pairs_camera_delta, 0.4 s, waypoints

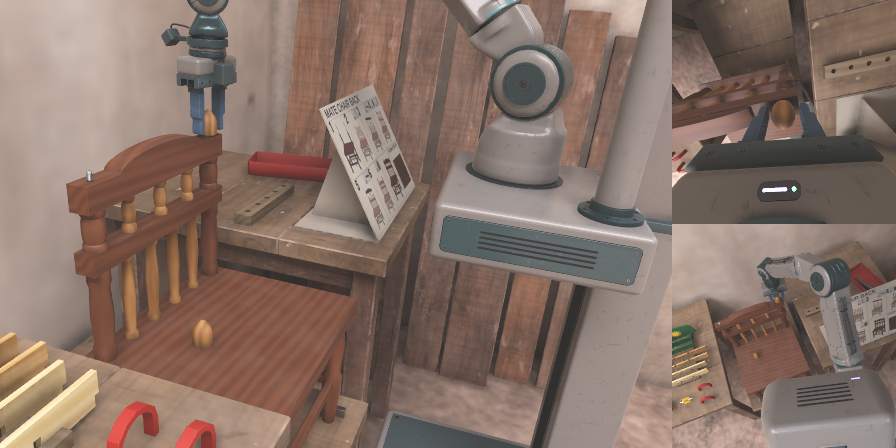R -233 -180 1017, -8 92 38, 43 -31 85, 44. Base. Camera 1255, 8 -92 -38

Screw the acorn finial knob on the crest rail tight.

position x=-1 y=+0 z=+0 rotation rx=-2.4 ry=+29.1 rz=+11.9 grip=-19 | base forward=+0 left=+0 turn_left=+0.0
